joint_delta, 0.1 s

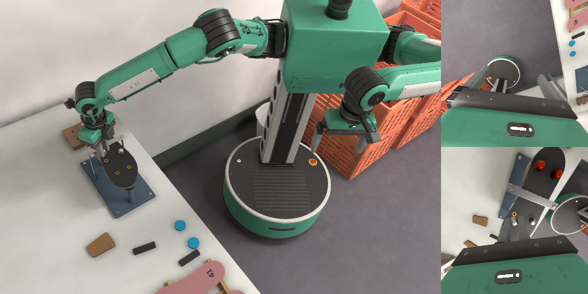R joints 128 22 119 79 42 62 -146, 450 -741 211, 0 1 -100, -92 39 0, 16. L joints 117 2 -93 72 -64 96 -109, 570 -97 387, 0 0 -100, 0 -100 0, 110. Torso joints 606. Base. Camera 1189 -475 1125, -64 8 -77, 3 100 7

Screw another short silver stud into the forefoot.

R497501502499501498501493 L500500500499500500500500 B500500500
